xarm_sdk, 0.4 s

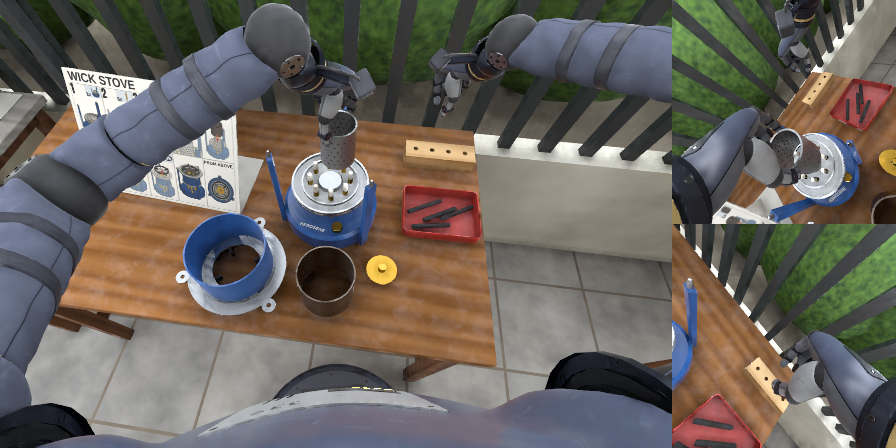R 670 -280 253, 0 0 -100, 99 13 0, 12, tips 15 28 124, 15 66 126, 6 44 74, -10 40 66, -21 39 59. L 552 -49 324, -1 0 -100, -79 61 1, 41, tips 15 -9 124, 15 -84 125, 6 -45 63, -10 -42 56, -22 -41 51. Base. Head -5 60. Camera 117 -6 736, 50 -4 -87, -9 -100 0
right.set_servo_cartesian([669.6, -280.1, 253.0, -179.9, 0.1, 97.3])
right.set_gripper_position(105)
right.move_thumb(15.0, 28.0, 124.2)
right.move_index(15.0, 66.0, 125.6)
right.move_middle(5.8, 43.5, 74.1)
right.move_ring(-9.7, 39.9, 66.1)
right.move_little(-21.5, 39.1, 59.5)
left.set_servo_cartesian([551.7, -48.6, 324.4, 179.6, -0.4, -127.7])
left.set_gripper_position(359)
left.move_thumb(15.2, -8.9, 124.3)
left.move_index(14.7, -84.0, 125.4)
left.move_middle(6.3, -44.8, 62.6)
left.move_ring(-10.1, -42.2, 56.3)
left.move_little(-21.9, -41.4, 51.0)
base.move(0.0, 0.0, 0.0)
head.move(-5.0, 60.0)

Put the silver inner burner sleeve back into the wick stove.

right.set_servo_cartesian([669.4, -280.3, 253.1, -179.9, 0.1, 97.3])
right.set_gripper_position(100)
right.move_thumb(14.9, 27.5, 124.2)
right.move_index(14.2, 65.7, 125.6)
right.move_middle(6.1, 43.6, 73.8)
right.move_ring(-9.7, 39.9, 66.2)
right.move_little(-21.3, 39.1, 59.6)
left.set_servo_cartesian([579.7, -34.9, 258.8, 179.9, -0.2, -127.6])
left.set_gripper_position(223)
left.move_thumb(15.4, -26.2, 122.6)
left.move_index(16.1, -66.4, 123.6)
left.move_middle(6.3, -44.9, 62.5)
left.move_ring(-10.2, -42.4, 56.2)
left.move_little(-21.5, -41.5, 50.9)
head.move(-4.8, 59.9)
